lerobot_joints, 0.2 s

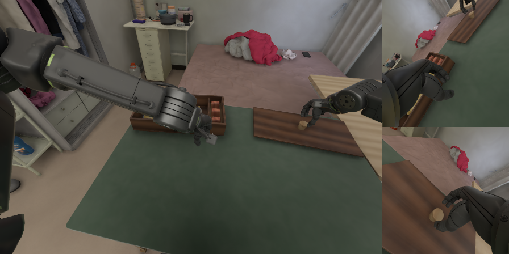R joints 104 62 -116 83 78 -45 34, 617 -401 62, 0 0 -100, 100 -9 0, 44, tips 13 11 104, 20 67 105, 5 67 105, -9 34 56, -18 33 50. L joints 120 27 -115 126 65 -56 85, 438 3 114, 0 0 -100, -91 42 0, 24, tips 12 -21 105, 20 -57 105, 5 -57 106, -8 -34 55, -18 -33 50. Torso joints 569. Base. Camera 134 6 480, 69 6 -72, 9 -100 0
{"right_j1.pos": 104.1, "right_j2.pos": 61.5, "right_j3.pos": -115.5, "right_j4.pos": 82.6, "right_j5.pos": 78.2, "right_j6.pos": -45.3, "right_j7.pos": 34.1, "right_grip.pos": 54, "right_thumb_x.pos": 12.7, "right_thumb_y.pos": 10.6, "right_thumb_z.pos": 104.2, "right_index_x.pos": 19.6, "right_index_y.pos": 66.9, "right_index_z.pos": 105.2, "right_middle_x.pos": 5.5, "right_middle_y.pos": 66.8, "right_middle_z.pos": 105.3, "right_ring_x.pos": -8.8, "right_ring_y.pos": 33.7, "right_ring_z.pos": 55.6, "right_little_x.pos": -18.2, "right_little_y.pos": 33.1, "right_little_z.pos": 50.3, "left_j1.pos": 119.7, "left_j2.pos": 27.4, "left_j3.pos": -115.4, "left_j4.pos": 126.2, "left_j5.pos": 65.4, "left_j6.pos": -56.3, "left_j7.pos": 84.8, "left_grip.pos": 29, "left_thumb_x.pos": 12.5, "left_thumb_y.pos": -21.1, "left_thumb_z.pos": 104.6, "left_index_x.pos": 19.5, "left_index_y.pos": -57.2, "left_index_z.pos": 105.4, "left_middle_x.pos": 5.4, "left_middle_y.pos": -57.4, "left_middle_z.pos": 105.5, "left_ring_x.pos": -8.3, "left_ring_y.pos": -34.1, "left_ring_z.pos": 55.3, "left_little_x.pos": -17.9, "left_little_y.pos": -33.0, "left_little_z.pos": 50.3, "t1.pos": 568.6, "forward.pos": 0.0, "left.pos": 0.0, "turn_left.pos": 0.0}

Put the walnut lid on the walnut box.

{"right_j1.pos": 102.3, "right_j2.pos": 61.2, "right_j3.pos": -116.3, "right_j4.pos": 82.3, "right_j5.pos": 77.0, "right_j6.pos": -43.0, "right_j7.pos": 35.3, "right_grip.pos": 54, "right_thumb_x.pos": 12.6, "right_thumb_y.pos": 11.0, "right_thumb_z.pos": 103.9, "right_index_x.pos": 19.6, "right_index_y.pos": 67.2, "right_index_z.pos": 105.2, "right_middle_x.pos": 5.5, "right_middle_y.pos": 67.1, "right_middle_z.pos": 105.4, "right_ring_x.pos": -9.1, "right_ring_y.pos": 33.8, "right_ring_z.pos": 55.5, "right_little_x.pos": -18.0, "right_little_y.pos": 33.1, "right_little_z.pos": 50.6, "left_j1.pos": 119.7, "left_j2.pos": 27.4, "left_j3.pos": -115.4, "left_j4.pos": 126.2, "left_j5.pos": 65.4, "left_j6.pos": -56.3, "left_j7.pos": 84.9, "left_grip.pos": 29, "left_thumb_x.pos": 12.6, "left_thumb_y.pos": -21.6, "left_thumb_z.pos": 104.5, "left_index_x.pos": 19.5, "left_index_y.pos": -57.1, "left_index_z.pos": 105.4, "left_middle_x.pos": 5.4, "left_middle_y.pos": -56.8, "left_middle_z.pos": 105.5, "left_ring_x.pos": -8.3, "left_ring_y.pos": -34.3, "left_ring_z.pos": 55.5, "left_little_x.pos": -17.8, "left_little_y.pos": -33.1, "left_little_z.pos": 50.3, "t1.pos": 568.9, "forward.pos": -0.2, "left.pos": -0.1, "turn_left.pos": 0.0}
